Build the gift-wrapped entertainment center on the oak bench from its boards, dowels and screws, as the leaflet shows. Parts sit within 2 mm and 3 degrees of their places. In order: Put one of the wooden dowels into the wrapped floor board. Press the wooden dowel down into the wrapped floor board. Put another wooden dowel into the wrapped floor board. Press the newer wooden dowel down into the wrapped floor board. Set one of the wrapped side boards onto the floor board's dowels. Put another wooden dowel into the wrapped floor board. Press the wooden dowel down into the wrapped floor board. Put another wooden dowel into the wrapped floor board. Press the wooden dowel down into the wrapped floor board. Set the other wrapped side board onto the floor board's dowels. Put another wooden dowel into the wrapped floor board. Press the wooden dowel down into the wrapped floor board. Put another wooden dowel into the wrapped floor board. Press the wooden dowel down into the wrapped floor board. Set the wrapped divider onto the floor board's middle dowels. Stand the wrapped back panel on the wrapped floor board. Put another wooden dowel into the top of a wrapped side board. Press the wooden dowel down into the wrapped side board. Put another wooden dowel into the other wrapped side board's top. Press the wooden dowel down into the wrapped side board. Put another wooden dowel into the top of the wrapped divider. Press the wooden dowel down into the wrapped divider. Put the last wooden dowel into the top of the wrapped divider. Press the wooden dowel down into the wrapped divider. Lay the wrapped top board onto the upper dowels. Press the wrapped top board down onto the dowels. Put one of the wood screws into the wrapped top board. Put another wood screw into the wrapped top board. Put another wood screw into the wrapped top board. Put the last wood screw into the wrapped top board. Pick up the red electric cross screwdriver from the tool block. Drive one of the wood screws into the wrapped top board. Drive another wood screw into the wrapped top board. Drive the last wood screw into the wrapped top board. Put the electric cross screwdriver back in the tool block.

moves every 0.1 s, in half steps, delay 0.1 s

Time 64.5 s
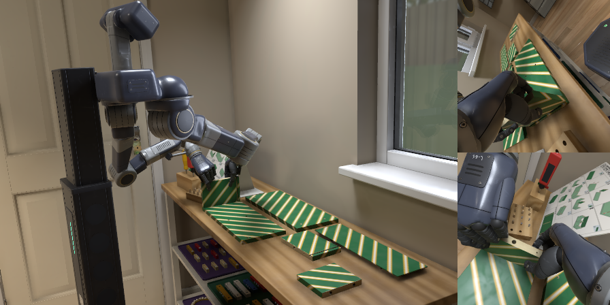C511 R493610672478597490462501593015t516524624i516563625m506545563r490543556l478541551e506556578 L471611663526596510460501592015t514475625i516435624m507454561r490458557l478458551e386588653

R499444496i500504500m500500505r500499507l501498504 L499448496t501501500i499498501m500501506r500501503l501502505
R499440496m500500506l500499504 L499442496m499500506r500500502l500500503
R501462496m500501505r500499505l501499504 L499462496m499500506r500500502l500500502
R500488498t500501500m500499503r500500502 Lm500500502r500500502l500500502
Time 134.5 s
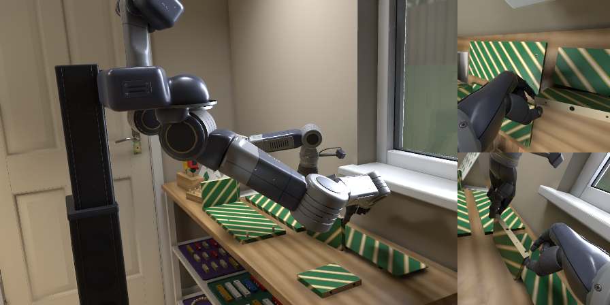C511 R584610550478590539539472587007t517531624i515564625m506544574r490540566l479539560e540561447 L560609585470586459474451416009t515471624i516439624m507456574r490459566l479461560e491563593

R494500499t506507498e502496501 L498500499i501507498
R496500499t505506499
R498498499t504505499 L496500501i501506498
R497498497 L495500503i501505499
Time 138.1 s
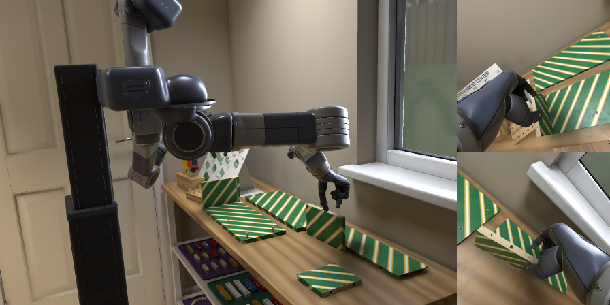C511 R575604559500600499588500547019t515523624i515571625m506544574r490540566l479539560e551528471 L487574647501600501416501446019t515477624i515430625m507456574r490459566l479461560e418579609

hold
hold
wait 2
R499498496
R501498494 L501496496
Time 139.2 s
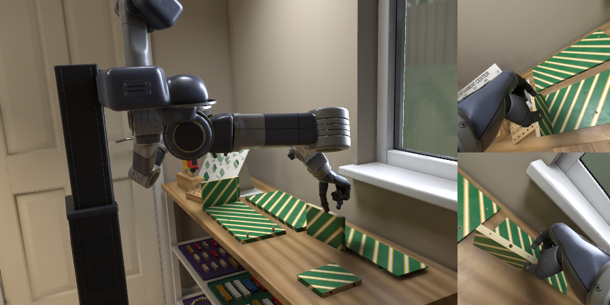C511 R576604559500600500588500547019t515523624i515571625m506544574r490540566l479539560e551529470 L487574647500600501416501446019t515477624i515430625m507456574r490459566l479461560e418579609

R498512499
R500524498
R500536498
R500544498e496524511
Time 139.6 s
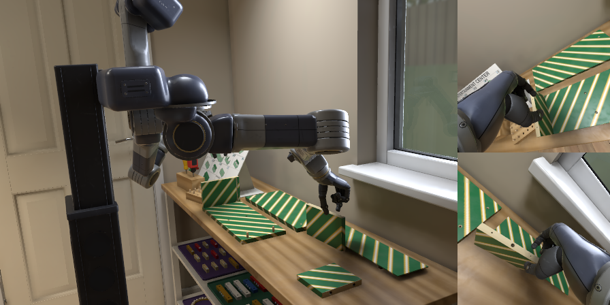C511 R576607559500600500588500548019t515523624i515571625m506544574r490540566l479539560e551530471 L487574647500600501416501446019t515477624i515430625m507456574r490459566l479461560e418579609

R500542498e496518511
R500532498
R498516499
hold
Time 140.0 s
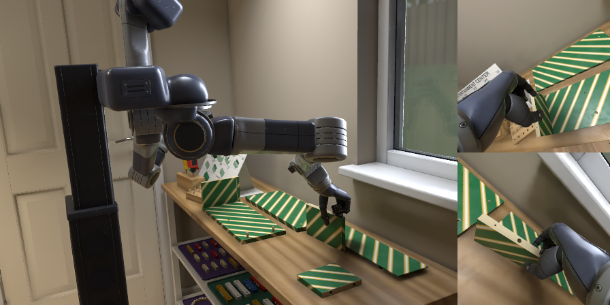C511 R576615559500600500588500547018t515523624i515571625m507543573r490540566l479539560e550535473 L487574647500600501416501446019t515477624i515430625m507456574r490459566l479461560e418579609

hold
Rt500502500i499498500m499500503
Rt500505500i499495500m500500502
Rt500505500i500495500
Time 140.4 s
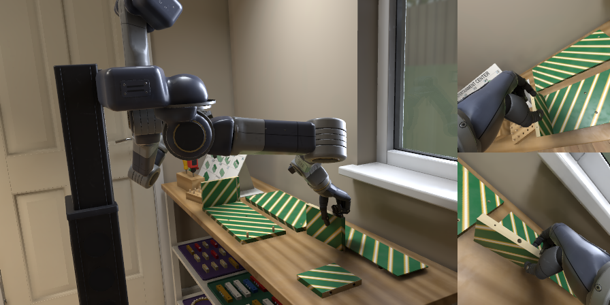C511 R576615559501600500588500547017t515524624i515570625m506543572r490540566l479539560e550535473 L487574647500600501416501446019t515477624i515430625m507456574r490459566l479461560e418579609

Rt500505500i500494500
Rt500504500i501494500
Rt500504500i500494500
Rt500504500i501494500
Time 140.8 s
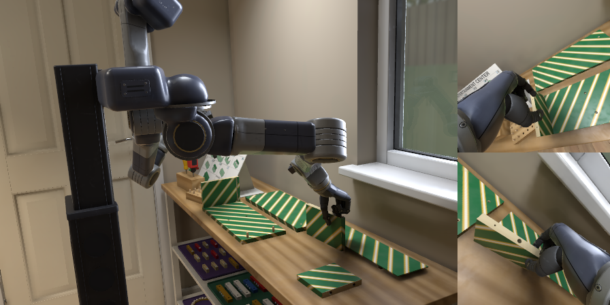C511 R576615559501600500588500547008t515530625i515563626m507543572r490540566l479539560e550535473 L487574647500600501416501446019t515477624i515430625m507456574r490459566l479461560e418579609

Rt500499500i501494500
Rt500499500i501494500
Rt501509497i501492497l500500499
Rt502520494i503482492m500500499r500500497l500500498
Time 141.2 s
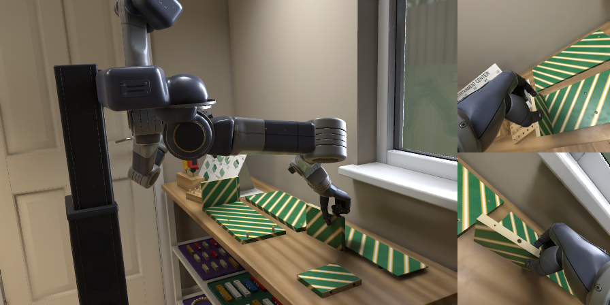C511 R576615559501600500588500547006t515530625i516558627m507543572r490540566l479539560e550535473 L487574647500600501416501446019t515477624i515430625m507456574r490459566l479461560e418579609

Rt503529489i505474486m500500497l501500497
R495506497t503529489i505474487r500500497l501501497
Rt503529488m500500497r500500497
Rm500500497r500500497l501501498
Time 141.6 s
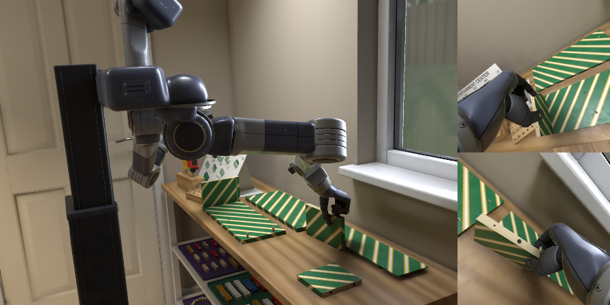C511 R576615559500600500588500547003t515532624i516556625m507544569r490540563l479539556e550535473 L487574647500600501416501446019t515477624i515430625m507456574r490459566l479461560e418579609

Rm500500497r500500497l500500498
Rm500500497r500500497l500500498
hold
R497498497t503527489m500501498r500501498l500501498
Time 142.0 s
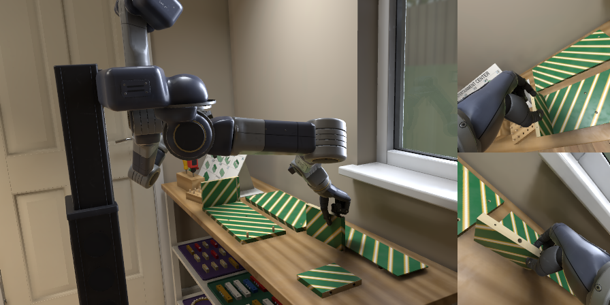C511 R576616559500600500588500547002t515533624i516557625m507544565r490540559l479540554e550535473 L487574647500600501416501446019t515477624i515430625m507456574r490459566l479461560e418579609

R497490497
R498478499
R500464498m500500499r500501498l500501499
R497466497
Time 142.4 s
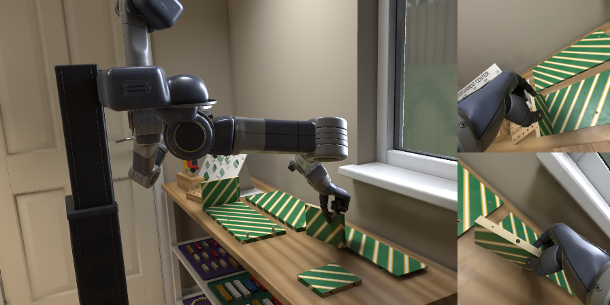C511 R576613559500600500588500547003t515533624i516557625m507545564r490541558l478541552e550534472 L487574647500600501416501446019t515477624i515430625m507456574r490459566l479461560e418579609

R499474496 L499498496500502500500
R498476499504494499500r499502499l500500499 L507500488500512498500
R498470499506486501500e504480481 L519502475500526498500
R494462501507478503500 L523502466501534496500
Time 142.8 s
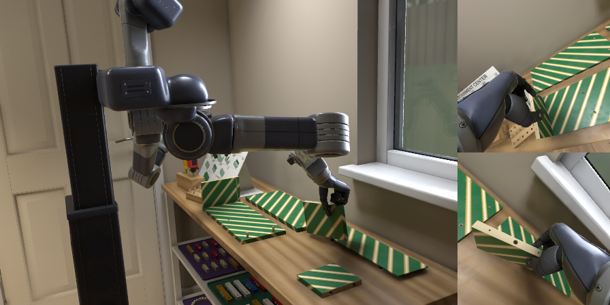C511 R575607559500600501586499550003t514533624i516557625m507545563r490542556l478542551e551531470 L488574645501600500413501451019t515477624i515430625m507456574r490459566l479461560e418579609

R489454505509474502500 L519498460501534496500
R483454508510470500500 L514496456503534495500
R480460511508468500500 L509496453503536495500
R477466514506468501500e501484485 L507496451503536493500
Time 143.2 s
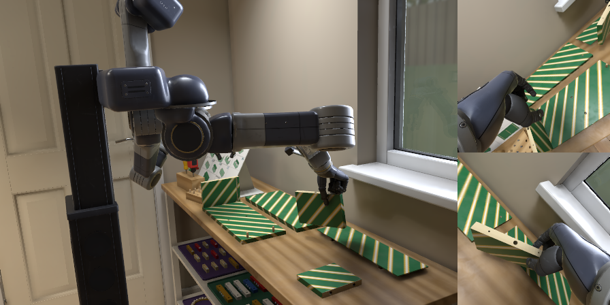C511 R573598561499600507574496567003t514533624i516557625m507545563r490543556l478541551e551527464 L493574637504600501403504476019t515477624i515430625m507456574r490459566l479461560e419580608

R473470515506468501500e502486489 L504496450504534493500
R469478518506470501500e503496493 L500496447505534495500
R469482518506470501500 L499496443505534495500
R465486519504468501500 L499496443507534494500
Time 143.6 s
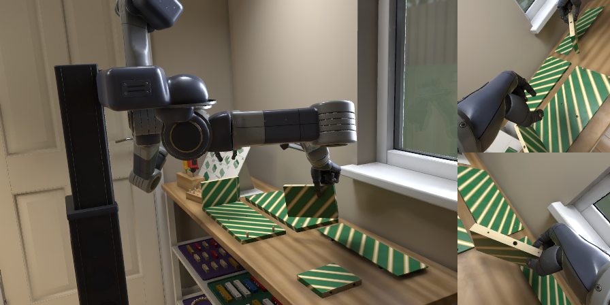C511 R567593566497599510556493582003t514533624i516557625m507545563r490543556l478541551e551524462 L494573626509600503400509503019t515477624i515430625m507456574r490459566l479461560e419582605

R464490521502468500500t506527489e500504510 L499498443507534494500e497506488
R462494521502470500500e501504514 L498500441507534494500
R462496521502470500500 L498502441507534496500
R460498522500470500500 L498504441507534496500
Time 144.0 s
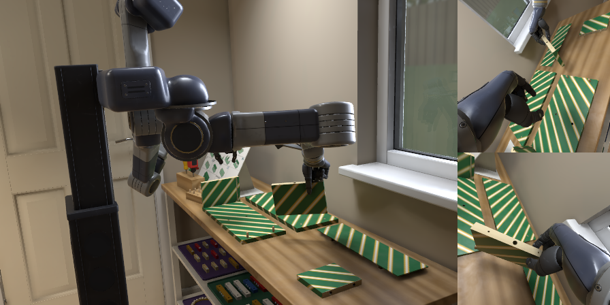C511 R559591571495599511535492593003t514533624i516557625m507545563r490543556l478541551e551525463 L494573613515599506405512529019t515477624i515430625m507456574r490459566l479461560e419585602

R460500520500470500500 L500506440509534494500
R458504520500468500500 L502508440509534496500
R458506520498468500500 L502510440509534496500e498504484
R458506522497470503500 L505514441511534495500e487498489
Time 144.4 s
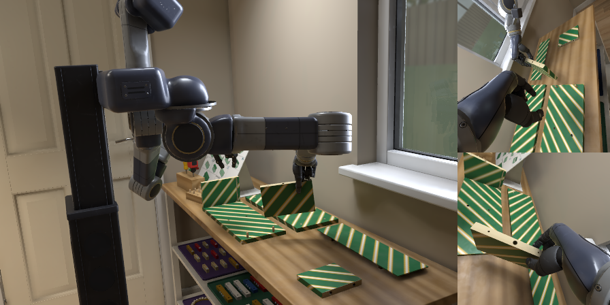C511 R550592576493599509512492599003t514533624i516557625m507545563r490543556l478541551e551530467 L494575601520598508416512554019t515477624i515430625m507456574r490459566l479461560e420588599

R458506520497470503500 L507518443511534495500e494502491
R457508518496470501500 L511522444511534495500e506508490
R457508518496470501500 L513524443511532495500
R459510518496470501500 L516526445512532497500
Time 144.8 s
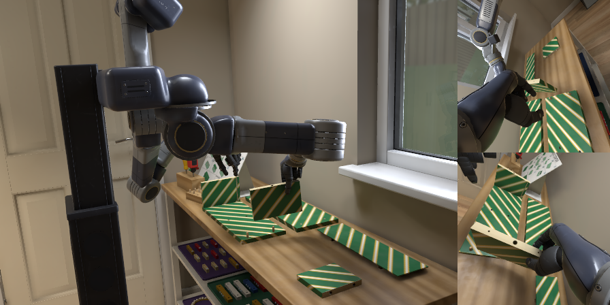C511 R541594581491600503489496599003t514533624i516557625m507545563r490543556l478541551e550535475 L497580589526596511433509574019t515477624i515430625m507456574r490459566l479461560e419588596

R459510518497470503500 L518530446512534497500
R459510516495472503500 L522534447514534497500
R460510514494472501500e485508549 L525536449514532497500
R471514509496480501500e488504536 L518526465510522498500
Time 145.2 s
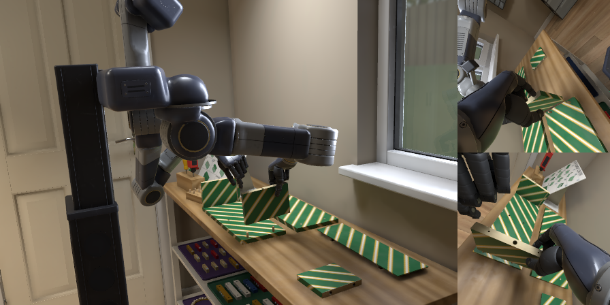C511 R532597585489599497467499594003t514533624i516557625m507545563r490543556l478541551e547539484 L502587577531594514455502589019t515477624i515430625m507456574r490459566l479461560e423591594

R486520503498492500500 L506510484
R497516497
hold
hold
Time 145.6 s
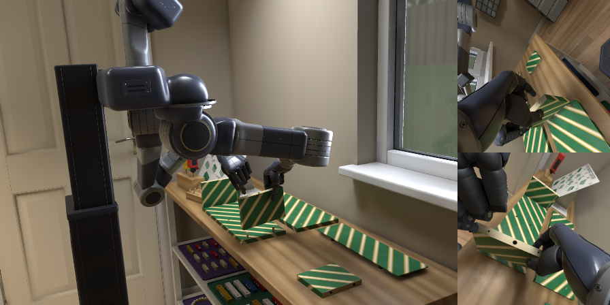C511 R530601586489599495461500592003t515533624i516557625m507545563r490543556l478541551e545540489 L504589574532594514461500592019t515477624i515430625m507456574r490459566l479461560e424591593

hold
R500502500499504504500 L498506499500500502500
R500508500497508507500 L500516500499500504500
R498510500496508507500t506528489 L504524501
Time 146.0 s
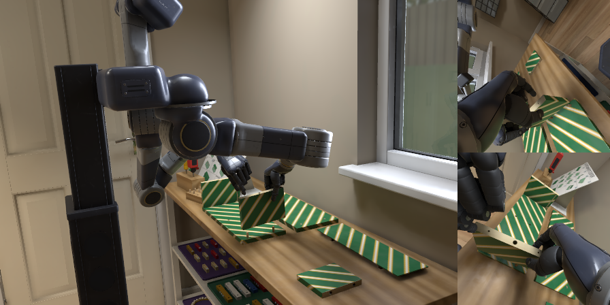C511 R530601586487599495463500593003t515533624i516557625m507545563r490543556l478541551e545541489 L504590574531594514461499592019t515477624i515430625m507456574r490459566l479461560e424591593

R500508498495508505500 L507530503
R500502498 L511538504
L513544503e492510475
L511542504
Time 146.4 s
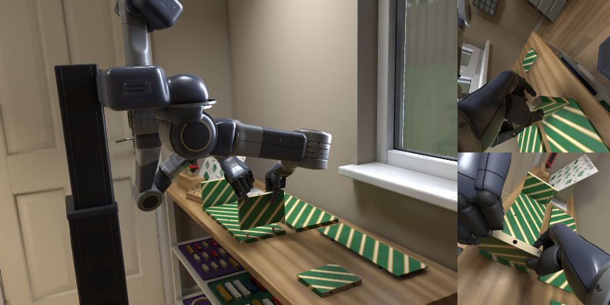C511 R530603586484598493467501594003t515533624i516557625m507545563r490543556l478541551e545542489 L506598575530594513461500592019t515477624i515430625m507456574r490459566l479461560e423593588

L509532504
L504518501
hold
hold
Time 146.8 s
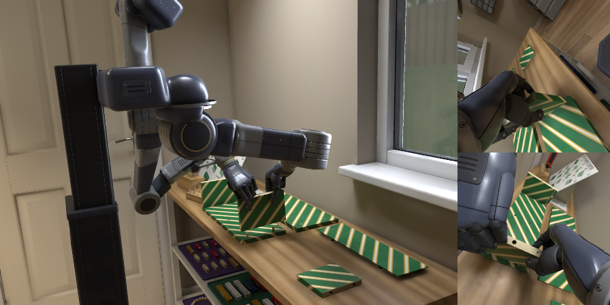C511 R530603586484598493467501594003t515533624i516557625m507545563r490543556l478541551e545542489 L508604576530594513461500592019t515477624i515430625m507456574r490459566l479461560e422595584

Lm499501501
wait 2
Lt500495500i500504500
hold
Rt505528488i504475488 Li500504500m500499500
Lt500496500i500505500
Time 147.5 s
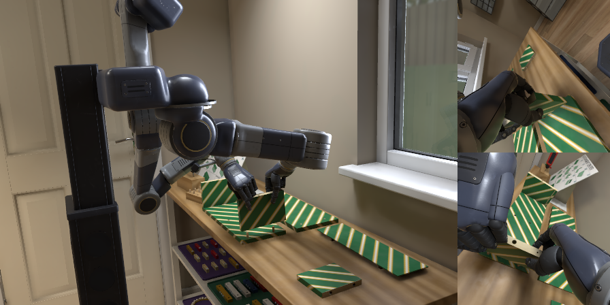C511 R530603586484598493467501594003t515533624i516557625m507545563r490543556l478541551e545542489 L508604576530594513461500592014t515474624i515432625m506457574r490459566l479461560e422595584

L500500498t500496500
Lt500496500i500505500
R498498499500500502500 Lt500496500i500505500
Lt499501500i500505500
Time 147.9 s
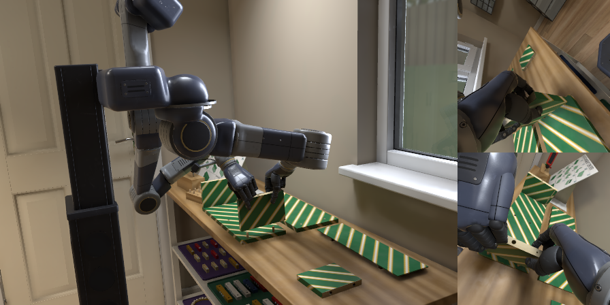C511 R530603586484599493467501594003t516533624i518557625m507545563r490543556l478541551e545542489 L508604576530594513461500592008t515469624i516437626m506456574r490459566l479461560e422595584

Li500505500
Lt500495499i501505499
R499496496 Lt502482495i503514495m500500498r500500498l500500498
Lt503472490i504522490m500500497r500500497
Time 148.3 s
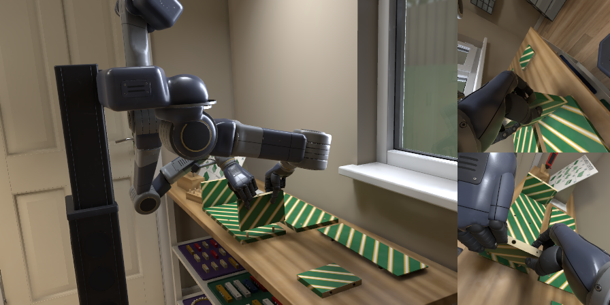C511 R530603586484598493467501594003t516533624i518557625m507545563r490543556l478541551e545542489 L508604576530594513461500592006t515470625i516442626m506456574r490459566l479461560e422595584

Lt503470488i504525488l501500497
Li504526487m501500497r500500497
Lm501500497r500500497l501500498
Lm500500497l500500498
Lt504471488m500500497r500500497l500500498
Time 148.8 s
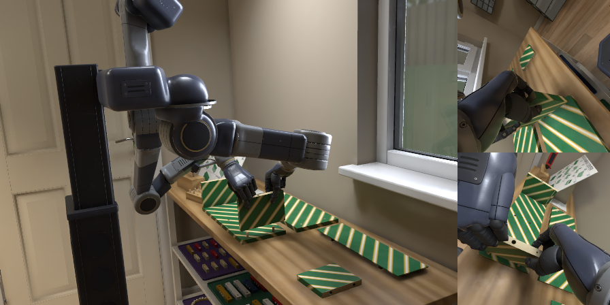C511 R530603586484598493467501594003t516533624i518557625m507545563r490543556l478541551e545542489 L508604576530594513461500592003t515467624i516442625m507456569r490460561l479460556e422595584

R500500498497500503500 L499500496498498500500
R500508500493498506500 L501502496495496505500m500500497r500499497l500499498
R500510500494496508500 L501504498495496505500
R500508498 L500506498497498503500m500500497r500499498l500499498
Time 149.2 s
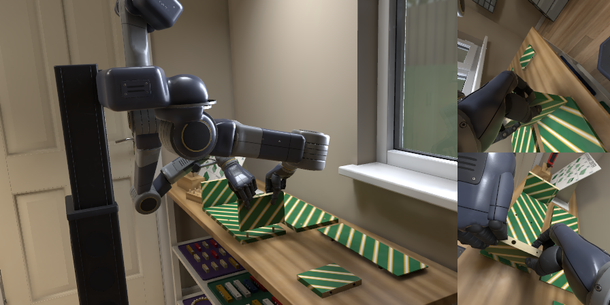C511 R530605586481598490466503594003t516533624i518557625m507545563r490543556l478541551e544543491 L508605576528595512459501591003t515467624i516442625m507456566r490459558l479460553e422595584

R498504499 L499506496
R497502497t505529488i503475488 L499504496
R497502497 L497504497t505471488m500499499r499499499l500499499
R499502496 L498506499
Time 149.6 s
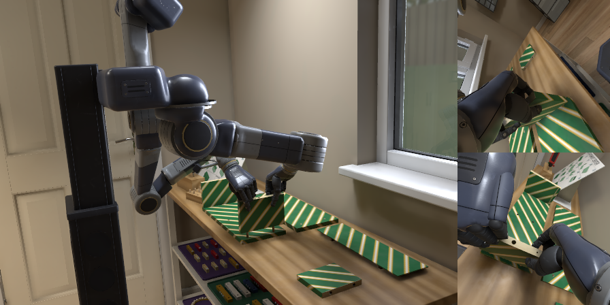C511 R530606586480597489465503594003t516533624i517557625m507545563r490543556l478541551e543544492 L508606576527596511458501591003t515467624i516443625m507456564r490459557l478459552e422595583

R500502498 L500506498
R500504498 L500504498
R500502498 L497504497
R500500498
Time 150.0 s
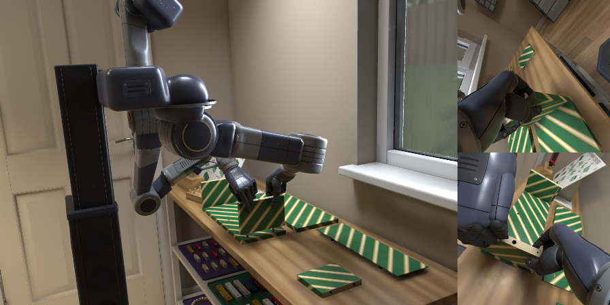C511 R530607586480597489465503594003t515533624i516557625m507545563r490543556l478541551e543545492 L508607576527596511458502591003t515467624i516443625m507455563r490458556l478458551e422595582

hold
hold
R500508498 L500508498
R500514498 L500516498
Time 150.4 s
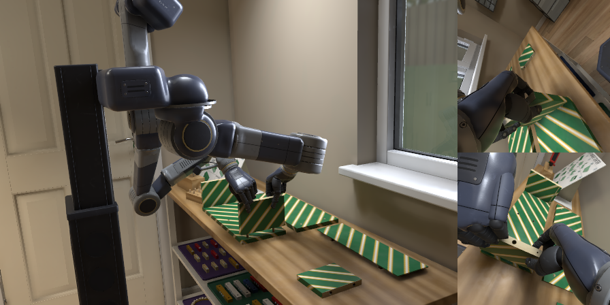C511 R530608586480597489465503594003t515533624i516557625m507545563r490543556l478541551e543545492 L508607576527596511458502591003t515467624i516443625m507455563r490458556l478458551e422595582

R500520498 L498522499
R500528498 L498528499
R500532498e494512510 L500532498
R500536498t503528488i505474487e494510508 L500534500t504472488i505526487r500499499
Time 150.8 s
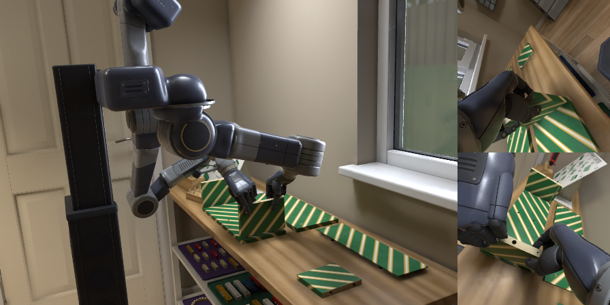C511 R530610586481598490465502594003t516532624i516557625m507545562r489543555l478541551e542547493 L508610576528595511458502591003t513467624i516443625m507455563r490458556l478458551e421596579

R500540498 L500534500
R500544498 L500536502
R499544496 L501536504
R501546496 L501536504
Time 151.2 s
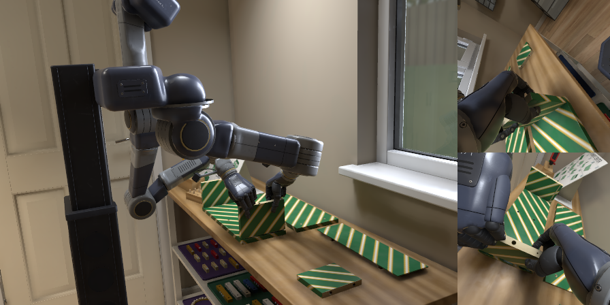C511 R530611587481598491465502594004t516530624i517554624m507545561r489544555l478541550e541547494 L508613575529595511458502591004t511468624i516444625m507454561r490457556l478458551e420596576

R501546496 L501538504
R501546494 L501538504e490498509
Le491498513
L501536506
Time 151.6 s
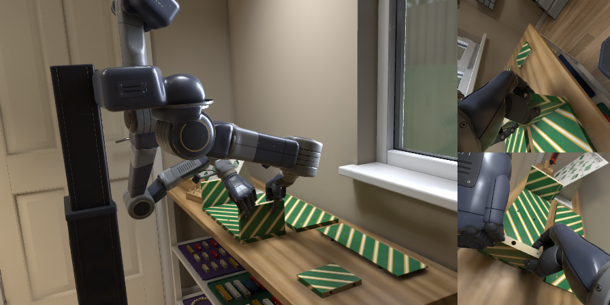C511 R530612587482598492465501594005t516529625i517553624m507545561r489544554l478541550e541547494 L508613575529595512457502590005t511469624i517445624m507454560r490457556l478458551e420596576

hold
hold
R501534494495500503500t501517495i502488495m500500501 L501526506t503484495i502512495m500500501
R501524494t500499500i500499500r500500501 L501518506t500501500i500501500
R501512494t500498500i500501500r500500501 L501510506t500502500i500499500
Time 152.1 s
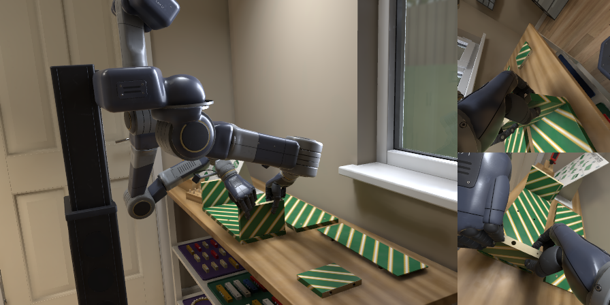C511 R530612587482598491465502594005t516529625i517554624m507545561r489544554l478541550e541547494 L508613575528595512457502590005t511470624i516445624m507454560r490457556l478458551e420596577

R500502492t500498500i499503500r500500501 L501502506t500502500i500497500m500500501
R500496492t500497500i499503500r500500499 L499496506t501502500i500496500
R501490494t500494499i499510500m500500502r500499502l500499501 L499490506t501506500i499491500m500500502r500501502l500501501
R499476494t500496500i499513501m499498508r500496504l501498505 L499476502t503505500i499488500m500502506r500502506l501502505
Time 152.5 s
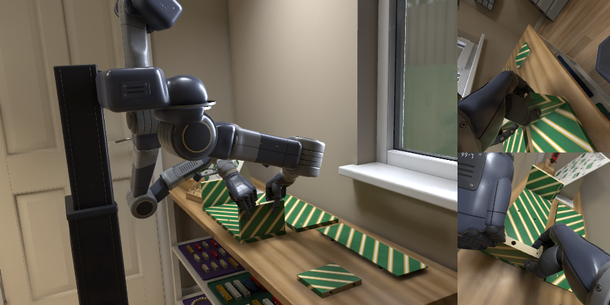C511 R530612586481598489465503594010t516526625i516557624m507545562r490544555l478541551e542547493 L508613575527596511458501591011t511473624i516441624m507453561r490457556l478458551e420596579

R497460497i499512501m499499505r500498505l501499504e507476496 L500462498t503503500i499489500m500502507r500501504l500501503
R497446497t499501500i499505500m500499508r500500505l501498504e510468500 L499448496i499495501m500501507r500502504l501502503
R499442496t500501500i500501500m500500505r500500505l501499504e510470498 L499442496m500500506r500501505l501502503
R497464497m500500505r500499505l501500504e506482499 L499462496m500501505
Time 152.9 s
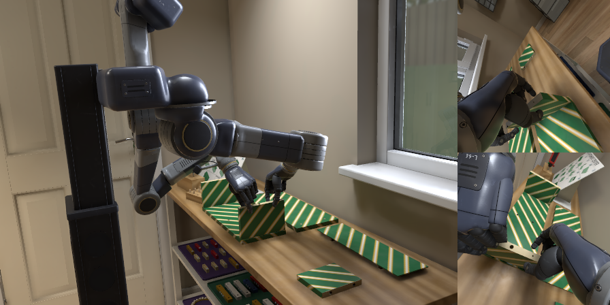C511 R530604586480597489465503594020t515522624i515571625m506543569r490541560l478540555e544542492 L508605576527596511458501591020t514477624i515429625m507456568r490459560l478460555e422594585

R498488499 L500488498t501499500i500501500m500501504
Rm500500502r500500502 Lr500500502l500500501
Rl500500501
Rr500500501 Ll500499501
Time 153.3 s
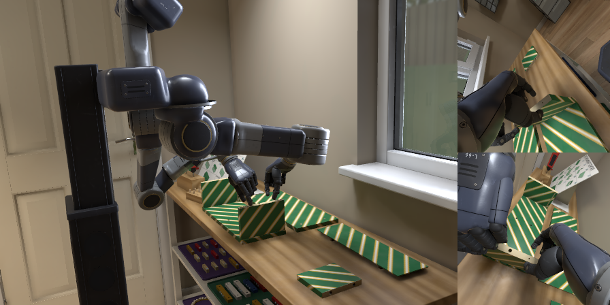C511 R530599586480597489465503594019t515523624i516570625m506543574r490540565l479539559e544540492 L508600576527596511458501591019t515477624i515429625m507457573r490460565l479462558e424593590

hold
L498502499l500499501
R500502498
L498502499
hold
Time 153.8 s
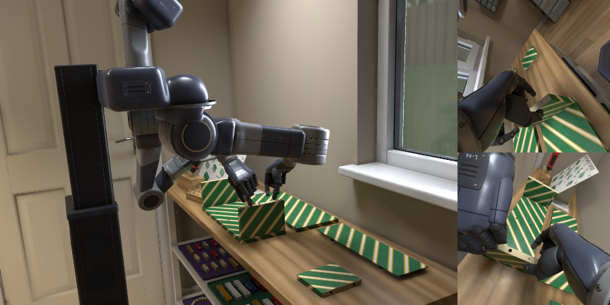C511 R530599586480597489465503594019t515523624i516570625m506543574r490540566l478539560e544540492 L508600576527596511458502591019t515477624i515429625m507457574r490460566l478461559e424593589

hold
hold
L493478530499486502500t500496500i500505500
L486458563495470503500
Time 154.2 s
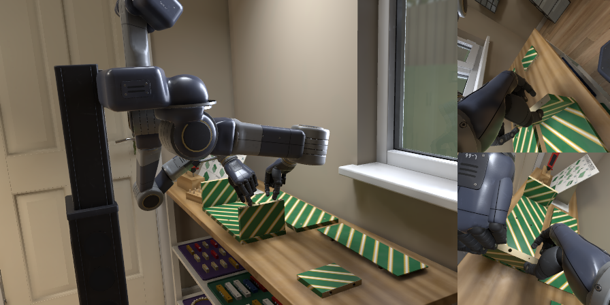C511 R530599586480597489465503594019t515523624i516570625m506543574r490540566l478539560e544540492 L508600577527596511457502590018t515476624i515430625m507457574r490460566l478461560e424593589

L481454576495466503500t500496500i500505500
L480458581495466503500t500496500i500505500
L479464583495464503500
L477468584495464503500t499500500i500502500
